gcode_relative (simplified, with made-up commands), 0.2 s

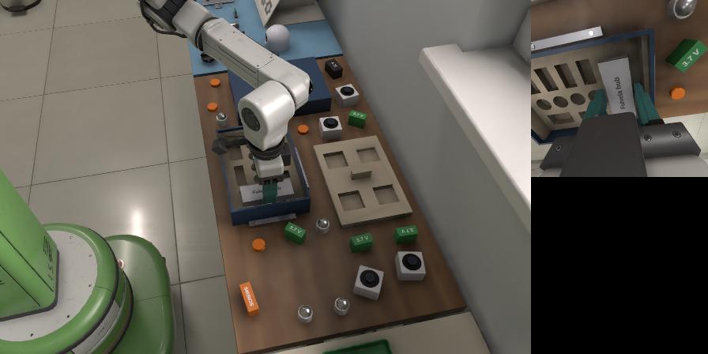R 531 -94 48, 0 0 -100, -4 -100 0, 46. Base. Camera 404 -672 832, 13 61 -78, 97 -24 -2

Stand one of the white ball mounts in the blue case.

G91 G1 X6.4 Y-7.4 Z25.2
